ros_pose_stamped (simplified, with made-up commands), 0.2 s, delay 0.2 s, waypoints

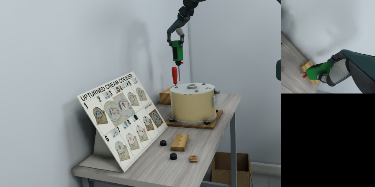R 181 -660 342, -26 -9 -96, 52 -85 -6, 33, tips 27 22 124, 22 73 126, 5 68 125. Base. Camera 1092 635 499, -44 -86 -25, -87 48 -10
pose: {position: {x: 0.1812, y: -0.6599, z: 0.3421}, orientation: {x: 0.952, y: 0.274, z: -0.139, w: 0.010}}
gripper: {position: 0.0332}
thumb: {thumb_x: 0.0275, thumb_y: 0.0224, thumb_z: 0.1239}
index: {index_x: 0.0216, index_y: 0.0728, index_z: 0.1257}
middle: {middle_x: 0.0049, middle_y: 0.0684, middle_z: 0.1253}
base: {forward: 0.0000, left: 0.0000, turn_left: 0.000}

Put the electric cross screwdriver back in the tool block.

pose: {position: {x: 0.1781, y: -0.7493, z: 0.3121}, orientation: {x: 0.956, y: 0.262, z: -0.135, w: 0.010}}
gripper: {position: 0.0178}
thumb: {thumb_x: 0.0255, thumb_y: 0.0644, thumb_z: 0.1059}
index: {index_x: 0.0203, index_y: 0.0478, index_z: 0.1181}
middle: {middle_x: 0.0050, middle_y: 0.0495, middle_z: 0.1169}
base: {forward: -0.0001, left: 0.0000, turn_left: -0.001}
